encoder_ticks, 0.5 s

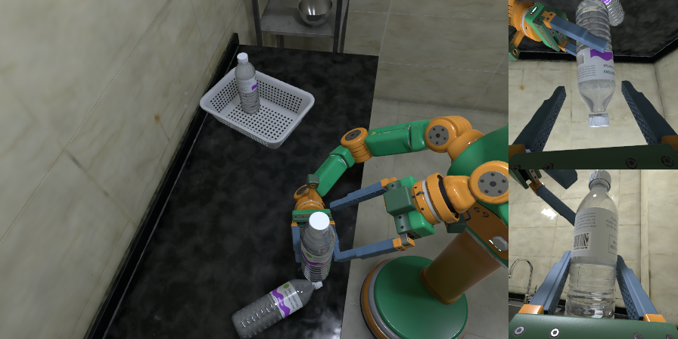R joints 29 46 -34 88 9 49 -123, 454 -112 280, 40 72 57, 87 -49 0, 57. L joints 131 5 -81 86 -93 74 -120, 414 -106 355, 68 -40 -62, 51 86 -1, 80. Torso joints 733. Camera 603 63 906, -19 -53 -83, -87 48 -11
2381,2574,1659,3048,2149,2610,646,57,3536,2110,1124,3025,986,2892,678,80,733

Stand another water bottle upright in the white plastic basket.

2380,2574,1660,3053,2150,2607,645,45,3452,2047,1061,2929,913,2808,641,80,733
